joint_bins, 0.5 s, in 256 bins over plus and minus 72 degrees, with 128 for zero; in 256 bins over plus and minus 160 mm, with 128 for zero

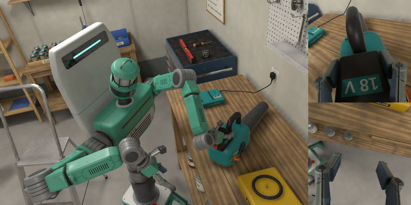R joints 160 62 46 119 119 66 8, 442 -315 1188, 39 31 -87, 63 -77 1, 63. L joints 126 -15 39 79 107 103 142, 540 142 1073, 20 89 -41, 98 -22 0, 69. Torso joints 309. Base. Camera 862 -871 2057, -48 66 -58, 86 49 -15

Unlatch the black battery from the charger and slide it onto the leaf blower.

128 128 128 128 128 128 128 138 128 127 128 127 128 129 128 200 128 128 128 128
